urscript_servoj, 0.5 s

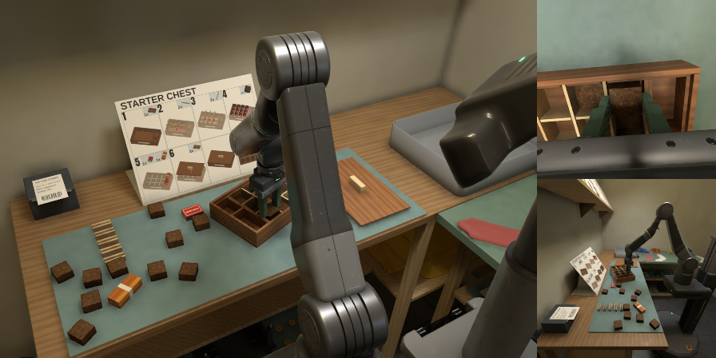R joints 7 42 91 0 47 -27, 530 -124 912, 0 0 -100, -34 94 0, 39. Torso joints 485. Base. Camera -312 363 1741, 69 -40 -60, -48 -88 2
servoj([0.1235, 0.7347, 1.5852, 0.0028, 0.8214, -0.4674])
rq_move(165)
set_torso([0.485])
set_base([0.000, 0.000, 0.0000])

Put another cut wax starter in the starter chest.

servoj([0.1239, 0.7389, 1.5865, 0.0030, 0.8168, -0.4679])
rq_move(111)
